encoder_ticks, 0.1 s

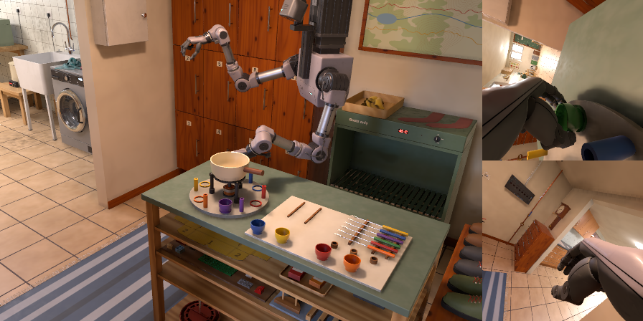R joints 60 26 100 28 -95 0, 644 -406 500, 46 -2 -89, 89 9 45, 30, tips 15 25 125, 22 69 125, 5 70 125, -11 40 66, -27 38 59. L joints 6 3 112 25 -77 -72, 526 234 57, 46 22 -86, -42 91 0, 50, tips 15 -14 124, 23 -79 125, 5 -79 126, -12 -43 55, -28 -40 50. Torso joints 731. Base. Camera 980 1982 931, -25 -88 -41, -97 26 3
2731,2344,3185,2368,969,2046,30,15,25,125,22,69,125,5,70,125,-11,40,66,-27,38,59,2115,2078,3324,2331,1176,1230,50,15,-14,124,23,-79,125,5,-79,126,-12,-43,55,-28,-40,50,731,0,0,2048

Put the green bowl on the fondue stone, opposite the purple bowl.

2731,2343,3185,2367,969,2046,30,15,25,125,22,69,125,5,70,125,-12,41,66,-27,38,59,2096,2074,3334,2325,1205,1213,35,16,-32,122,22,-70,124,5,-70,124,-12,-42,56,-27,-40,51,731,0,0,2048
